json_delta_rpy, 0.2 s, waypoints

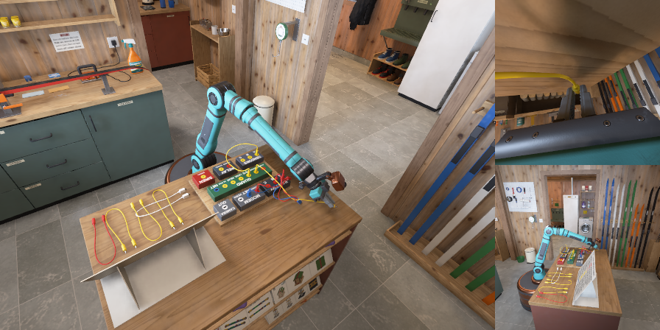R 772 534 36, 46 60 -66, -80 60 0, 12. Base. Camera 1442 -65 979, -71 20 -67, 23 97 4

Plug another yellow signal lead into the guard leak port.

{"arm": {"position": {"x": -6.5, "y": 3.1, "z": -14.8}, "rotation": {"roll": -0.1, "pitch": 0.1, "yaw": 0.6}, "grip": 0.00}, "base": {"forward": 0.1, "left": 0.1, "turn_left": 0.0}}
